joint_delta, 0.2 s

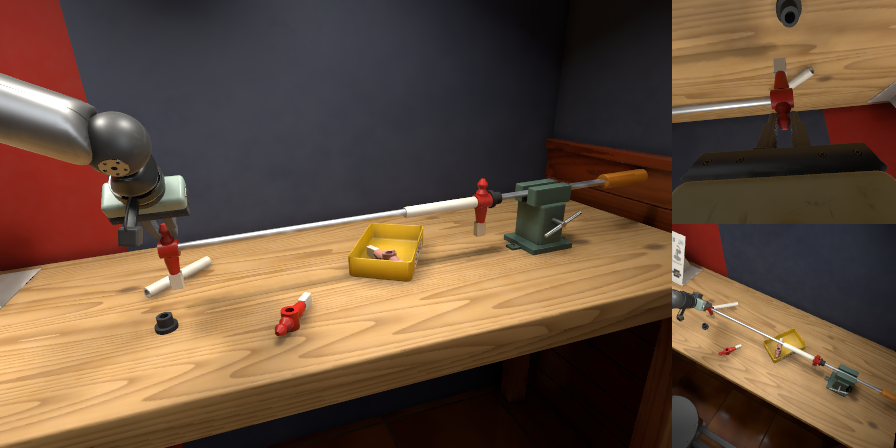R joints -49 48 -81 125 -74 -53 88, 580 -87 162, 67 1 -74, 0 100 1, 17. Torso joints 479. Base. Camera -100 -237 383, 92 -20 -35, -24 -97 -7

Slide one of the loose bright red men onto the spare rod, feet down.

R543505506489499476481483 B500500500
